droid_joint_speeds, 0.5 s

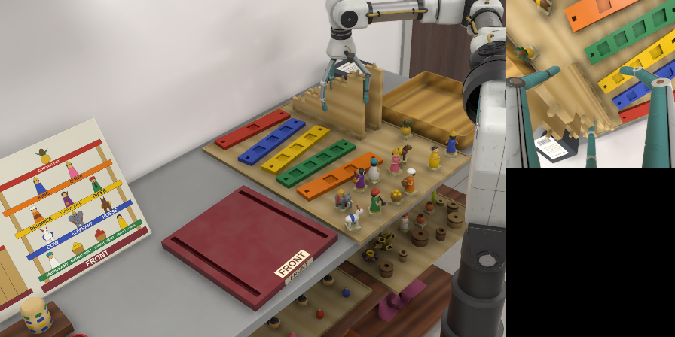R joints 71 88 -68 112 90 -92 24, 433 -537 153, 0 0 -100, 100 1 0, 137, tips 0 -73 199, 62 36 199, -68 42 199. Torso joints 461. Base. Camera 101 1021 1028, 31 -76 -57, -94 -32 -9

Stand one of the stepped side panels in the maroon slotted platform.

[0.00, 0.00, 0.00, 0.00, 0.00, 0.00, 0.00, 0.47, 0.000, 0.026, 0.002, -0.044, -0.025, 0.000, 0.046, -0.028, 0.006, 0.000, 0.000, 0.000, 0.000]
